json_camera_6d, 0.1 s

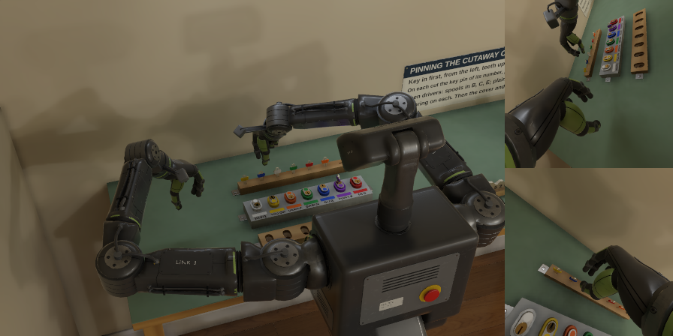R 30 -30 1772, 4 78 62, -29 -59 75, 18, tips 15 30 124, 23 64 126, 6 63 125, -10 40 66, -21 39 59. L -166 77 1584, 4 79 62, -61 51 -61, 50, tips 15 -15 125, 24 -79 125, 6 -80 126, -10 -40 66, -21 -39 59. Base. Camera 1998, -4 -78 -63
{"right": {"position": [0.030, -0.030, 1.772], "rotation": [-0.956, 0.209, -0.206, -0.292, -0.588, 0.755], "gripper": 0.018, "thumb": [0.015, 0.030, 0.124], "index": [0.023, 0.064, 0.126], "middle": [0.006, 0.063, 0.125], "ring": [-0.010, 0.040, 0.066], "little": [-0.021, 0.039, 0.059]}, "left": {"position": [-0.166, 0.077, 1.584], "rotation": [0.792, 0.351, -0.499, -0.609, 0.507, -0.610], "gripper": 0.050, "thumb": [0.015, -0.015, 0.125], "index": [0.024, -0.079, 0.125], "middle": [0.006, -0.080, 0.126], "ring": [-0.010, -0.040, 0.066], "little": [-0.021, -0.039, 0.059]}, "base": [0.000, 0.000, 0.000]}

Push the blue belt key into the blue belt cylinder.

{"right": {"position": [0.026, -0.012, 1.789], "rotation": [-0.956, 0.210, -0.206, -0.292, -0.587, 0.755], "gripper": 0.019, "thumb": [0.015, 0.030, 0.124], "index": [0.023, 0.063, 0.126], "middle": [0.006, 0.063, 0.125], "ring": [-0.010, 0.040, 0.066], "little": [-0.021, 0.039, 0.059]}, "left": {"position": [-0.165, 0.077, 1.584], "rotation": [0.792, 0.351, -0.499, -0.609, 0.507, -0.610], "gripper": 0.050, "thumb": [0.015, -0.015, 0.124], "index": [0.024, -0.079, 0.125], "middle": [0.006, -0.079, 0.126], "ring": [-0.010, -0.040, 0.066], "little": [-0.021, -0.039, 0.059]}, "base": [0.000, 0.000, 0.000]}
